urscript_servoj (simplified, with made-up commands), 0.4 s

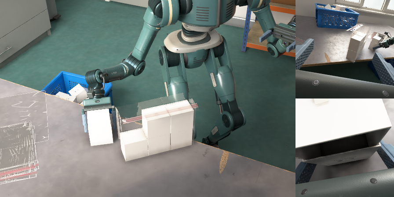R joints -4 22 55 98 -136 78 -37, 365 -603 40, 68 -11 -72, -16 -99 0, 104. L joints 17 21 4 128 -95 70 -31, 430 109 319, 43 -90 -7, -90 -42 -4, 110. Torso joints 338. Camera 1545 -754 1104, -75 23 -62, 31 95 -3
right: servoj([-0.0640, 0.3822, 0.9551, 1.7082, -2.3765, 1.3641, -0.6498])
right: rq_move(13)
left: servoj([0.2983, 0.3712, 0.0698, 2.2403, -1.6603, 1.2189, -0.5350])
left: rq_move(0)
set_torso([0.338])

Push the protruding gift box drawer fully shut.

right: servoj([-0.0739, 0.3872, 0.9766, 1.7436, -2.3523, 1.3859, -0.6373])
